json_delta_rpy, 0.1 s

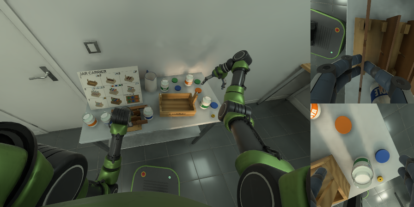R 727 -354 179, 1 -1 -100, -17 -99 1, 125, tips 0 -71 145, 12 70 146, -12 70 146. L 408 208 89, 0 -1 -100, 96 27 -1, 0, tips 0 9 145, 12 -7 147, -12 -7 147. Base. Head 6 55. Camera 105 7 788, 56 6 -82, 10 -99 0

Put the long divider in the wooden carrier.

{"left": {"position": {"x": 7.4, "y": -14.7, "z": 18.1}, "rotation": {"roll": -1.9, "pitch": 0.8, "yaw": 0.0}}}
